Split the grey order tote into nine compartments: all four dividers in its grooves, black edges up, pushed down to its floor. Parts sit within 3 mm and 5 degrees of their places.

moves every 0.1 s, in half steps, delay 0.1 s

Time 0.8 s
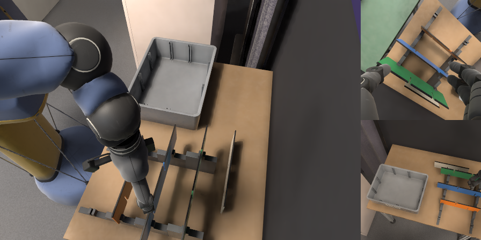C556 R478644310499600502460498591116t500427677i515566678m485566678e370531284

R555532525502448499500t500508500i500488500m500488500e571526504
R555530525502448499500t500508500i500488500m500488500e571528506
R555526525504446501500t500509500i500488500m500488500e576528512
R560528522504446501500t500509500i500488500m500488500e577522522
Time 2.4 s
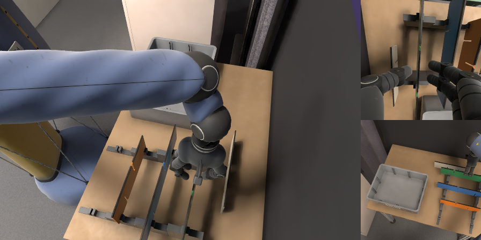C556 R511667322493600502403493523031t500471676i515524677m485524677e413545295

R497496503t500498501i500504501m500504501
R497494503
R497494503
R497494503
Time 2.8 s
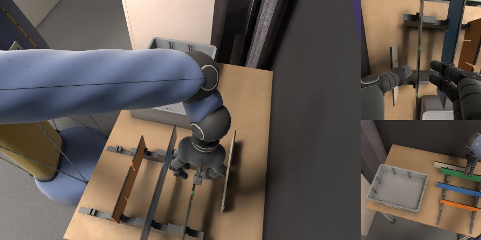C556 R511666322493600502403493523035t500470676i515528678m485528678e413545295

hold
hold
R496498501
R495498497 B500500501
R494496490 B499501503
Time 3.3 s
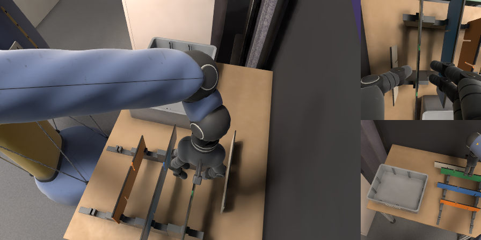C556 R511666322493600502403493523035t500470676i515528678m485528678e413545294

R492496483500502500500 B499502505
R487494478 B499502507
R487494472500504500500 B498503510
R483496464500506500500 B498504512
